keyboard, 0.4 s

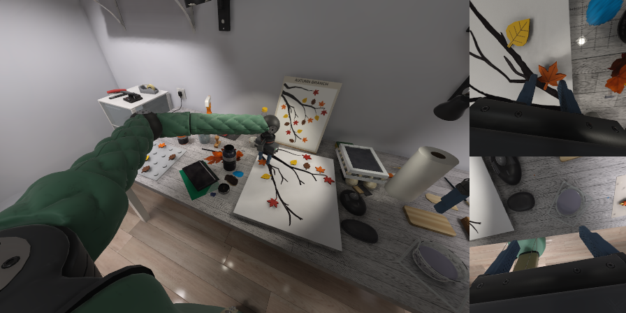R 558 358 198, 0 100 0, 93 0 -36, 110. L 152 580 638, 0 100 0, -72 0 70, 38. Base. Head 21 41. Camera 1398, 0 66 75, 100 0 0

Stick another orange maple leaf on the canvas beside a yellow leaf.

L> a1 f14 s1 q5 x9
